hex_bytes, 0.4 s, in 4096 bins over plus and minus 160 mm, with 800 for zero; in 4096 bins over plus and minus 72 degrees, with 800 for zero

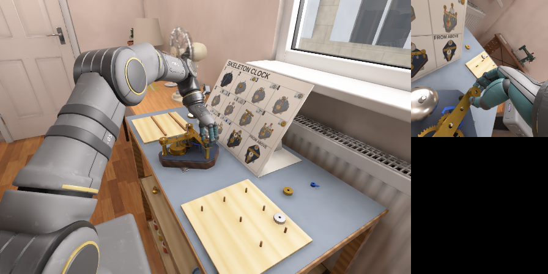R 8 336 559, 1 100 0, 56 0 -83, 18, tips 12 23 104, 20 54 105, 5 53 105. Base. Camera 428, 0 50 87, 100 -1 0

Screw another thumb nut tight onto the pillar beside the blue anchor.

7FC7FE80180A7FB804F62800800800800800800800800800800800800
